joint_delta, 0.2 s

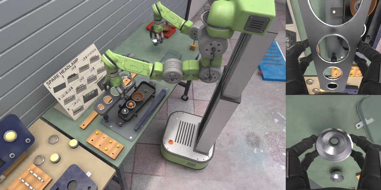R joints 18 -23 67 60 133 131 -22, 448 -315 100, 0 0 -100, -72 69 0, 65, tips 19 -42 147, 18 39 146, -18 40 146, -18 -40 146. L joints 13 -10 77 39 50 -134 22, 512 297 159, 0 0 -100, -97 26 0, 91, tips 19 54 147, 18 -54 147, -18 -51 147, -18 52 146. Torso joints 822. Base. Camera 125 953 1094, 20 -58 -79, -95 -32 0

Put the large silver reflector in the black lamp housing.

R500493540490469546468485t500517498i500475495m500476495r500524495 L500500500500500500500485t500468497i499548492m499545491r499457492 B500500500
